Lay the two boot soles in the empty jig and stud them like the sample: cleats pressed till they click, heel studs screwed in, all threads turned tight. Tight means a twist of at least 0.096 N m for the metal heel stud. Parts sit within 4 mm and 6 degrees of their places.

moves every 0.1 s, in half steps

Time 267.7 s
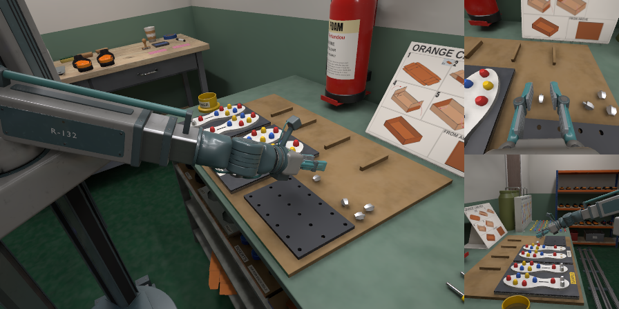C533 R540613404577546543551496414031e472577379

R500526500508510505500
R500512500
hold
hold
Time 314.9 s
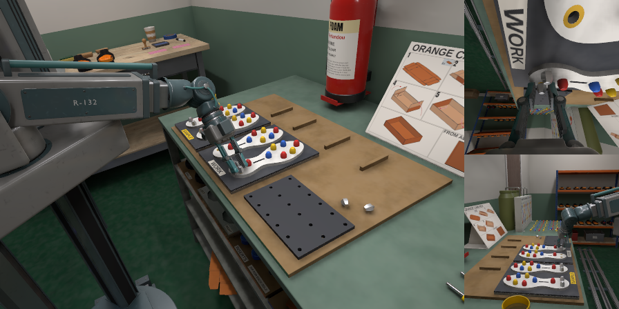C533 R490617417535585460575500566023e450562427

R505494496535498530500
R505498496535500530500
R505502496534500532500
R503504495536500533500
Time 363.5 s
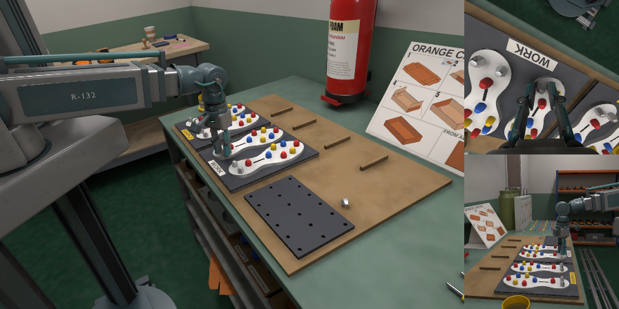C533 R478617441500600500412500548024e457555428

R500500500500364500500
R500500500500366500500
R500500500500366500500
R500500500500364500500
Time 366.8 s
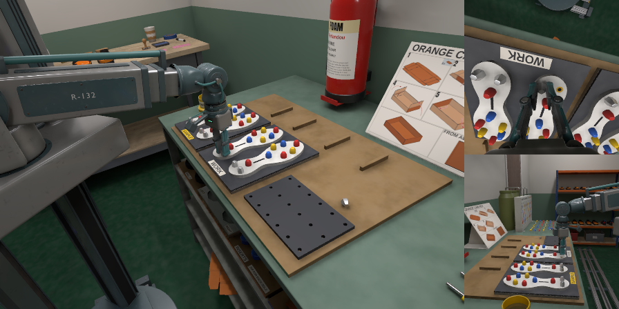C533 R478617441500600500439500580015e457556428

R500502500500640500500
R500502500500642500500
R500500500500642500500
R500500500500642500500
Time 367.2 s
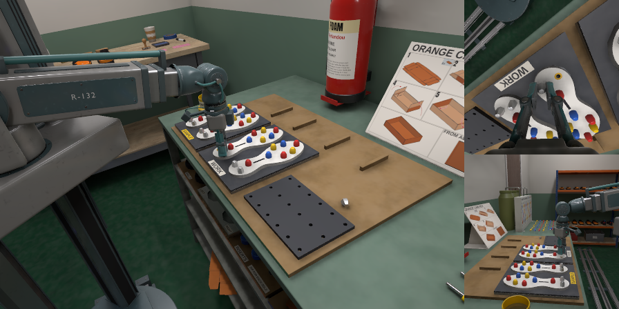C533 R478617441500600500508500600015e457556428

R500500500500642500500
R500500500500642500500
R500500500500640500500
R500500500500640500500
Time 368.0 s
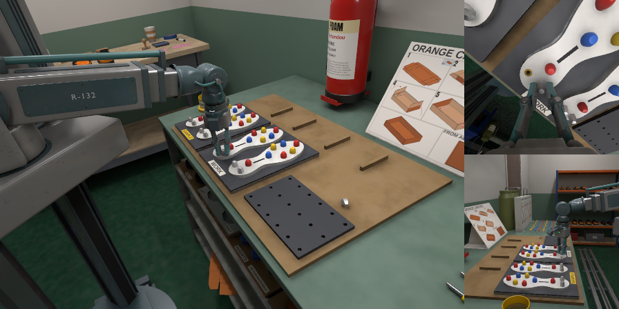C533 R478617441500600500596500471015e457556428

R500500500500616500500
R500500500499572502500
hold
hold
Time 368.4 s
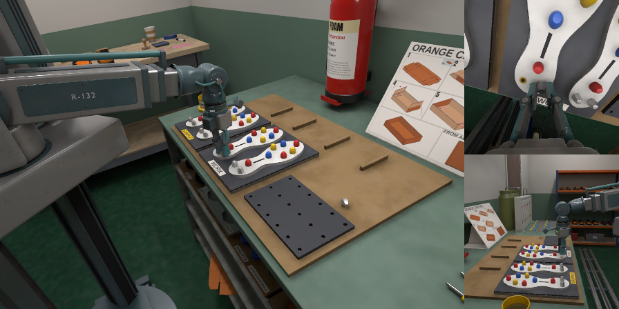C533 R478617441500600500576500435015e457556428

R500500500500502500500
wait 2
R500500500500500500510
R500500500500500500508
hold
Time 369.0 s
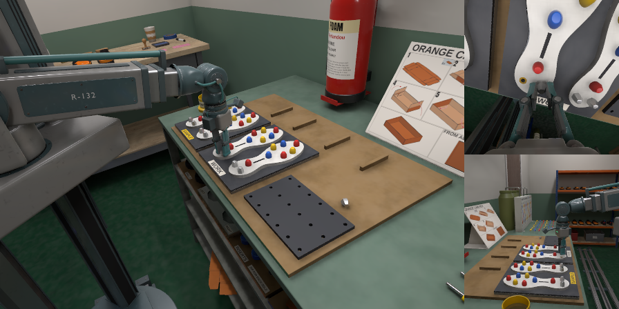C533 R478617441500600500576500435020e457556428

hold
R500500500500492500500
R500500500500454500500
R500500500500412500500
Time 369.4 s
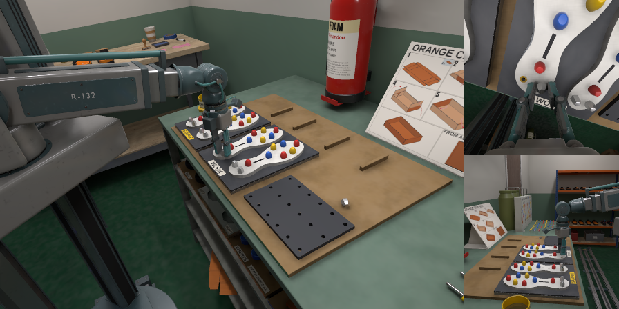C533 R478617441500600500584500446024e457556428

R500500500500382500500
R500500500500370500500
R500500500500366500500
R500500500500364500500
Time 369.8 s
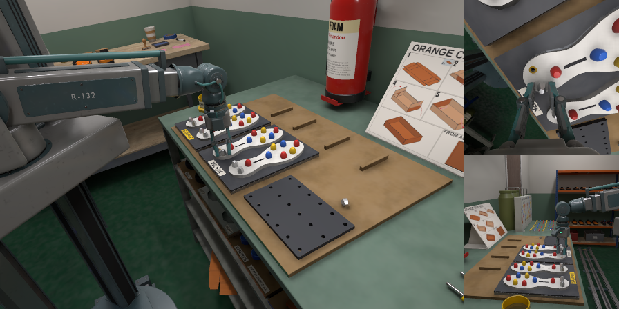C533 R478617441500600500598500519024e457556428

R500500500500364500500
R500500500500364500500
R500500500499364502500
R500500500499364502500
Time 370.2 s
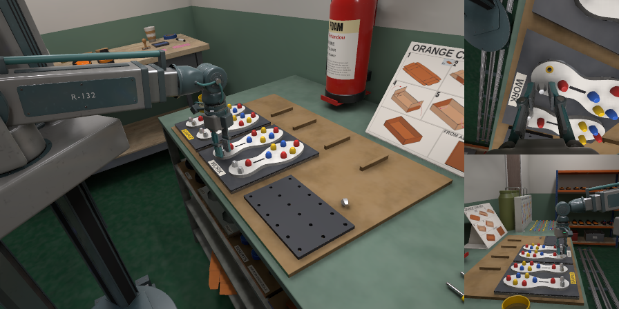C533 R478617441500600500554500584024e457556428

R500500500500364500500
R500500500502364501500
R500500500502364501500
R500500500500364500500
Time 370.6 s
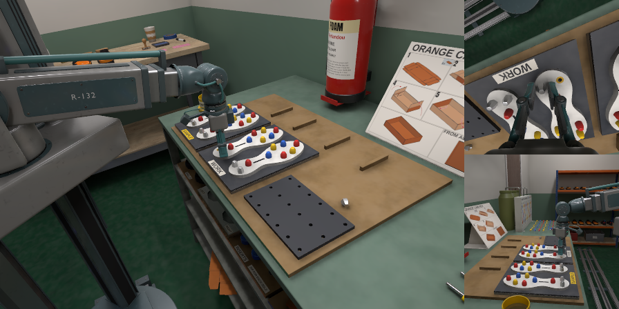C533 R478617441500600500477500597024e457556428

R500500500500364500500
R500500500500364500500
R500500500500364500500
R500500500500364500500
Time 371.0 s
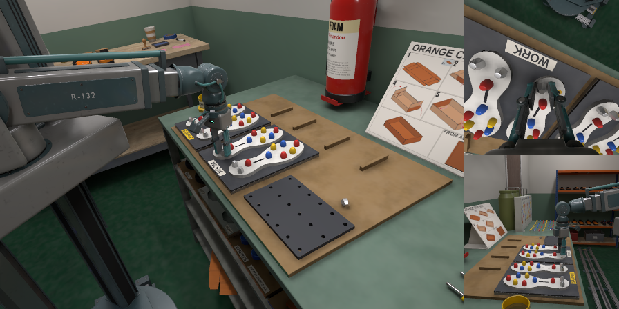C533 R478617441500600500414500551024e457556428

R500500500500364500500
R500500500500364500500
R500500500500364500500
R500500500500364500500
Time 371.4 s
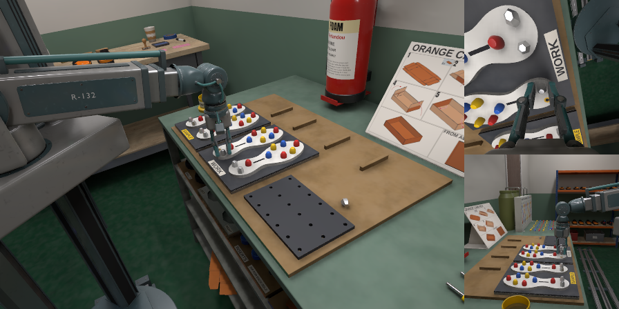C533 R478617441500600500404500473024e457556428

R500500500500364500500
R500500500500364500500
R500500500500364500500
R500500500500372500500
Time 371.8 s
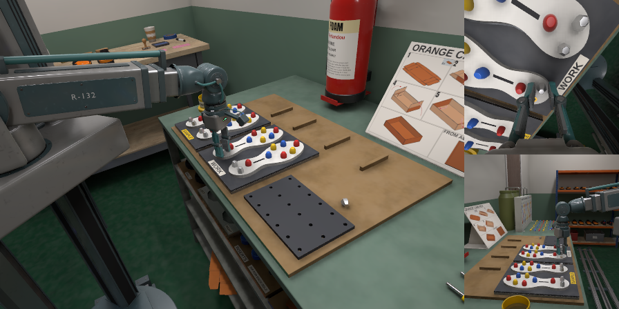C533 R478617441500600500453500412024e457556428

R500500500500410500500
R500500500500452500500
hold
hold
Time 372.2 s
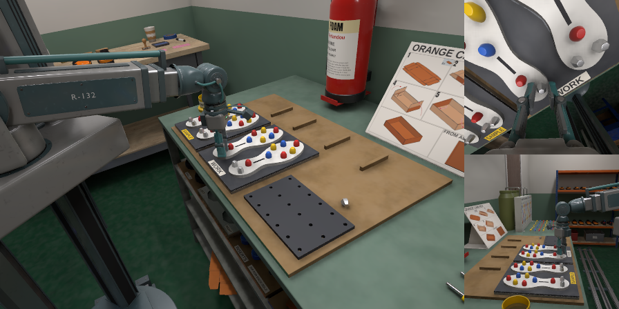C533 R478617441500600500482500402024e457556428

hold
R500500500500500500477
hold
hold
hold
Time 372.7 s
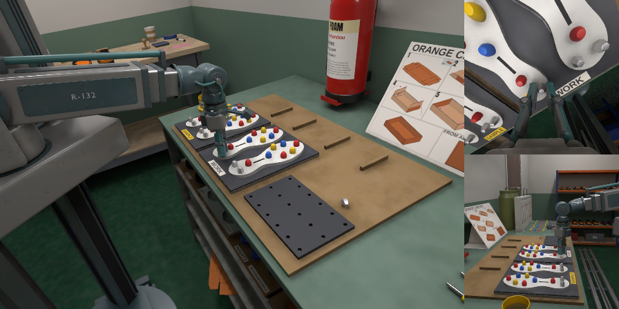C533 R478617441500600500482500402016e457556428

hold
hold
R500500500500504500500
R500502500500516500500
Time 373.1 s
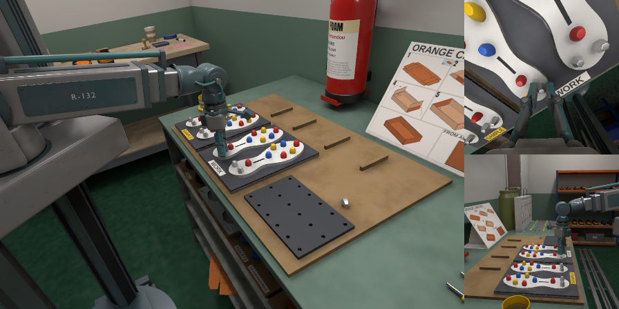C533 R478617441500600500481500402015e457556428

R500502500500538500500
R500502500500574500500
R500502500500608500500
R500502500500630500500
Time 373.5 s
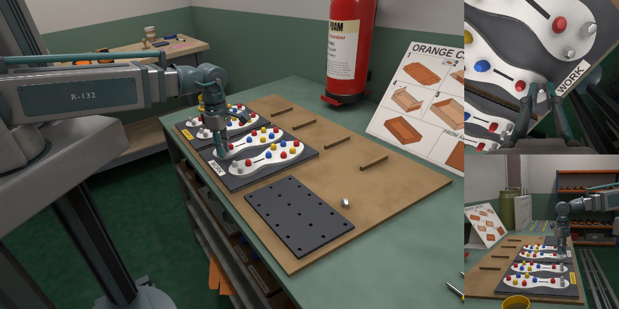C533 R478617441500600500447500415015e457556428

R500502500500638500500
R500502500500640500500
R500502500500642500500
R500502500500642500500
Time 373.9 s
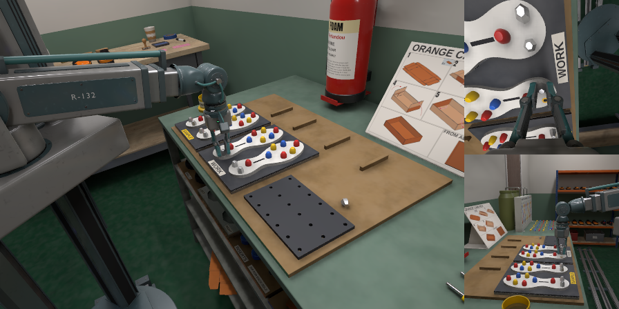C533 R478617441500600500405500470015e457556428

R500502500500642500500
R500502500500642500500
R500502500500642500500
R500502500500642500500
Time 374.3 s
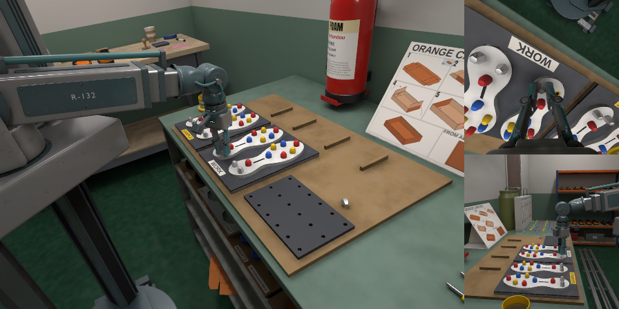C533 R478617441500600500420500560015e457556428

R500502500498642499500
R500502500498640499500
R500502500500640500500
R500502500500642500500
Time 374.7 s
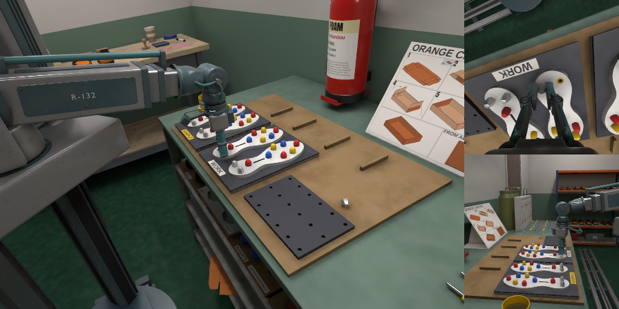C533 R478617441500600500491500600015e457556428

R500502500500642500500
R500500500500642500500
R500500500500640500500
R500500500500640500500
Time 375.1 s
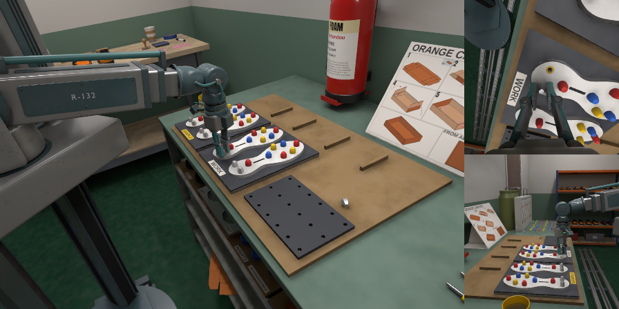C533 R478617441500600500568500573015e457556428

R500500500500642500500
R500500500500642500500
R500500500500642500500
R500500500500640500500
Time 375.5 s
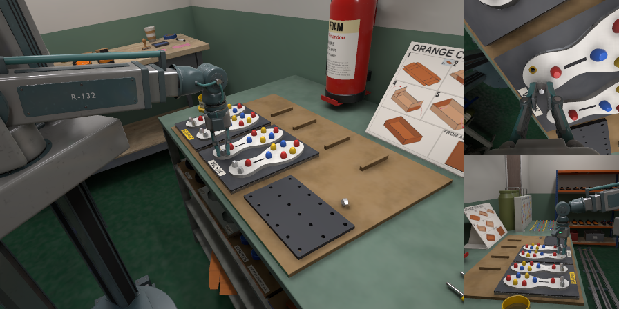C533 R478617441500600500600500499015e457556428

R500500500500634500500
R500500500500594500500
R500500500500550500500
hold
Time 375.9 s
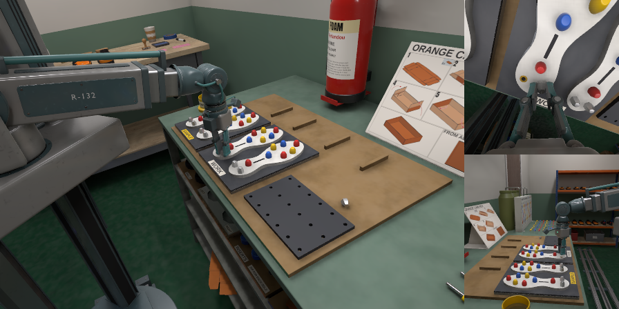C533 R478617441500600500581500442015e457556428

hold
hold
hold
R500500500500500500510
R500500500500500500508
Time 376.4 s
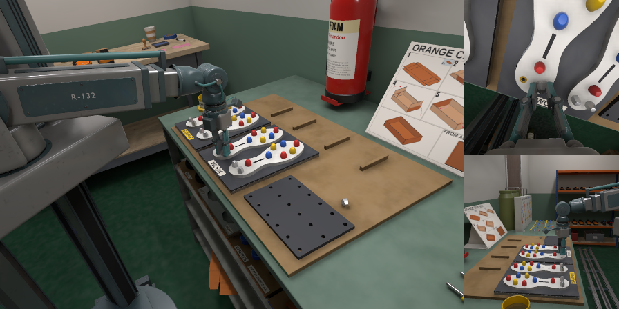C533 R478617441500600500580500440017e457556428

hold
hold
R500500500500476500500
R500500500500434500500
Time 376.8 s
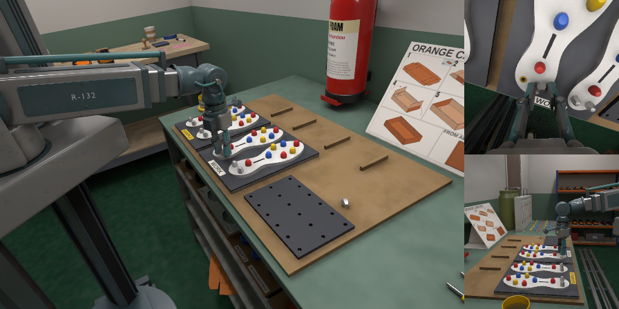C533 R478617441500600500582500443024e457556428

R500500500500394500500
R500500500500374500500
R500500500500366500500
R500500500500364500500
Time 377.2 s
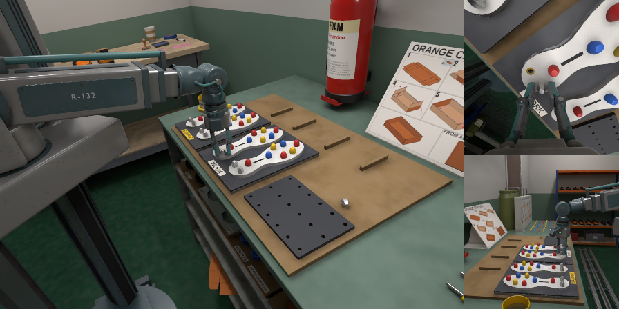C533 R478617441500600500600500506024e457556428

R500500500500364500500
R500500500500364500500
R500500500500364500500
R500500500500364500500
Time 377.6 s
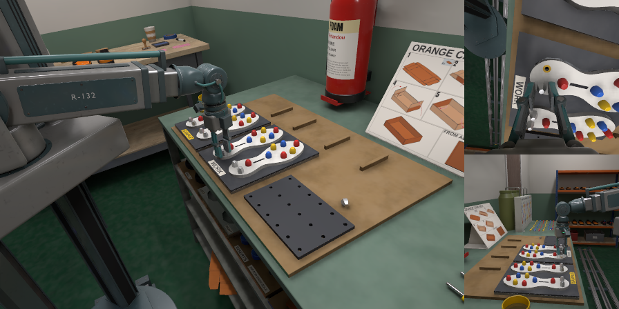C533 R478617441500600500565500576024e457556428

R500500500500364500500
R500500500499364502500
R500500500499364502500
R500500500500364500500
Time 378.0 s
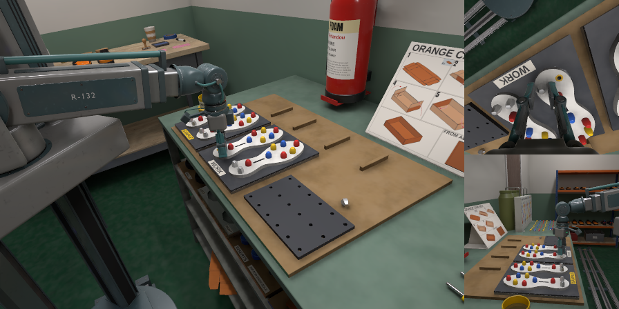C533 R478617441500600500500500600024e457556428

R500500500500364500500
R500500500500364500500
R500500500500366500500
R500500500500366500500
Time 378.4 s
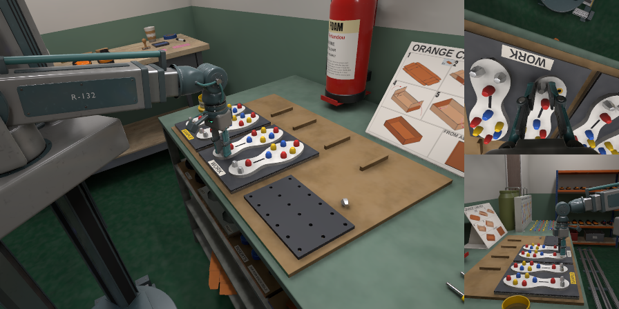C533 R478617441500600500421500561024e457556428

R500500500500364500500
R500500500500364500500
R500500500500364500500
R500500500500364500500
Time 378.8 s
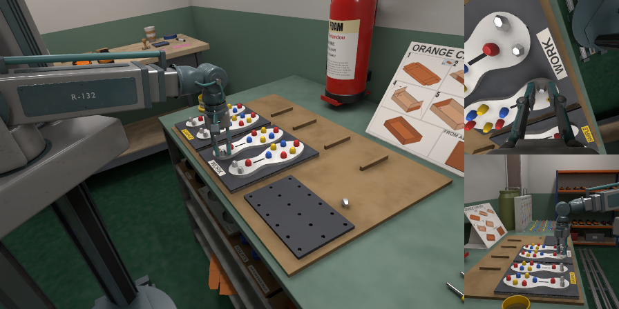C533 R478617441500600500401500486024e457556428

R500500500500364500500
R500500500500364500500
R500500500500364500500
R500500500500364500500
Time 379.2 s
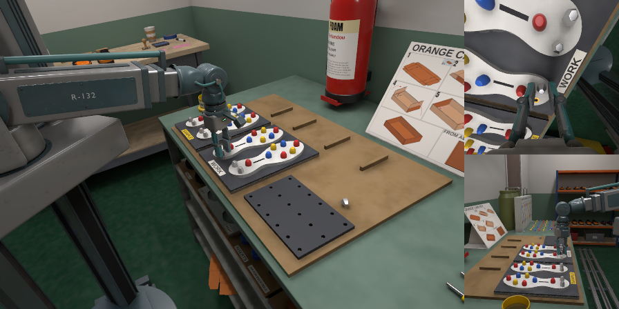C533 R478617441500600500442500419024e457556428

R500500500500388500500
R500500500499432502500
R500500500499470502500
hold
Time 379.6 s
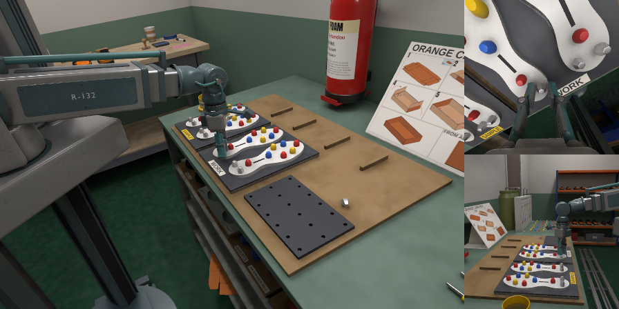C533 R478617441500600499488499401024e457556428

hold
hold
R500500500500500500477
hold
hold
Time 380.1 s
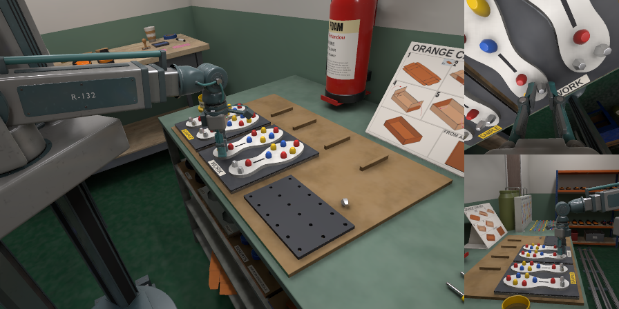C533 R478617441500600499489499401017e457556428

hold
hold
hold
R500502500501510498500
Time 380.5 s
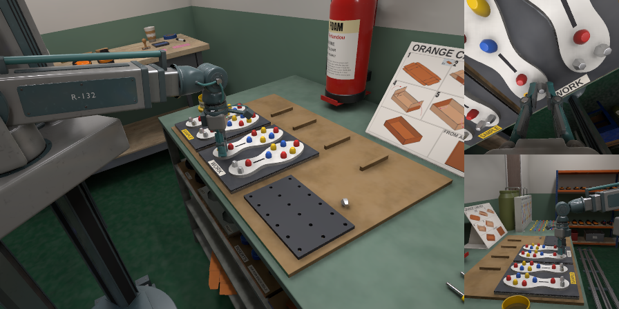C533 R478617441500600499489499401015e457556428

R500502500501526498500
R500502500500554500500
R500502500500588500500
R500502500500614500500
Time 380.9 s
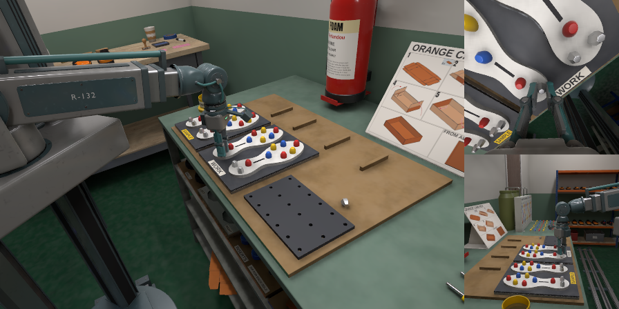C533 R478617441500600500462499407015e457556428

R500502500500628500500
R500502500500632500500
R500502500500632500500
R500502500500632500500
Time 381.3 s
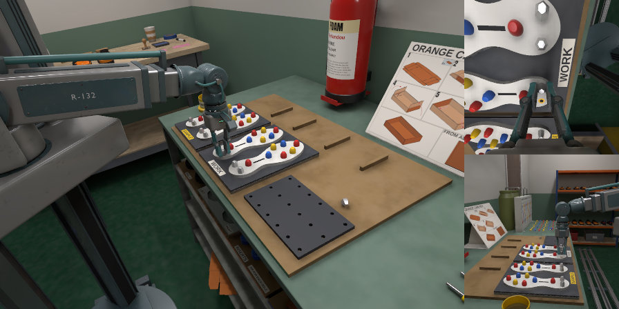C533 R478617441500600500409500459015e457556428

R500502500500634500500
R500502500500634500500
R500502500498634499500
R500502500498632499500
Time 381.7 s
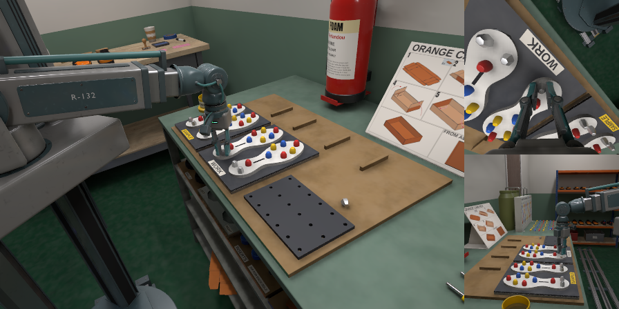C533 R478617441500600500407500536015e457556428

R500502500498632499500
R500502500500632500500
R500502500500632500500
R500502500500634500500
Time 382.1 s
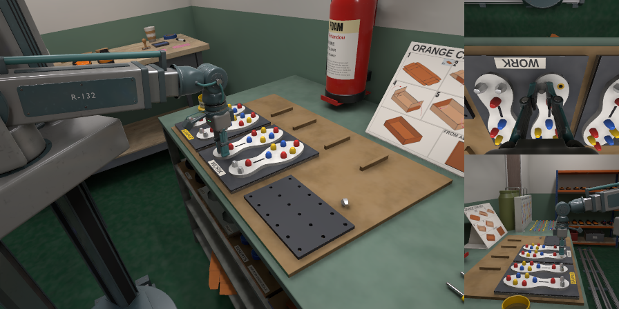C533 R478617441500600500459500591015e457556428

R500502500500634500500
R500502500500634500500
R500502500500632500500
R500502500500632500500
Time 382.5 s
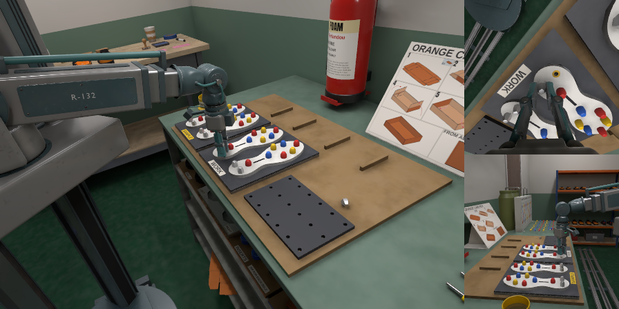C533 R478617441500600500536500593015e457556428

R500502500500632500500
R500500500500632500500
R500500500500632500500
R500500500499632502500
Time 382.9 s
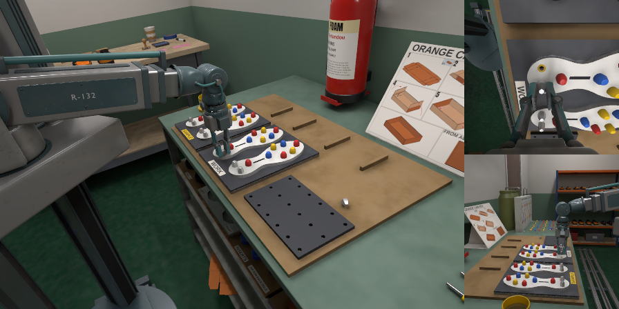C533 R478618441500600500591500541015e457556428

R500500500499634502500
R500500500500612500500
R501500498498570499500
R501500498498532499500
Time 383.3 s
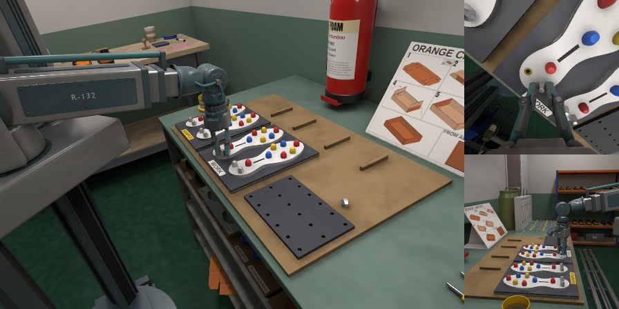C533 R478618441500600500597500478018e457556428

hold
hold
hold
R502500501500502500510
R502500501500502500506
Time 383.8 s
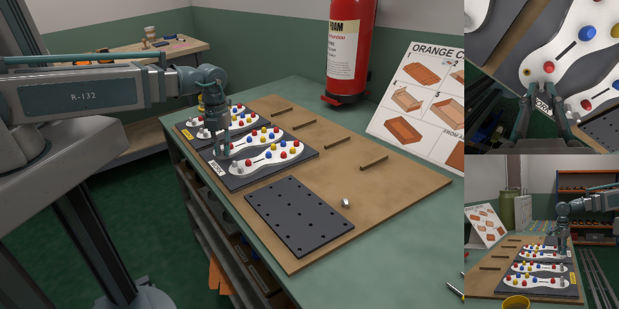C533 R478618441499600500596500473018e457556428

hold
hold
hold
R500492500
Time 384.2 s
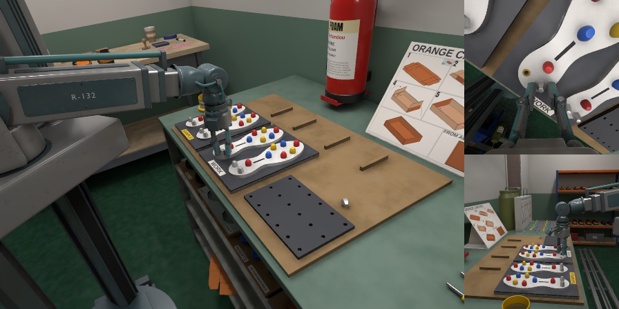C533 R478618441499600500596500473024e457556428

R500484500
R500474500
R504470498501496498500
R514466490497484493500
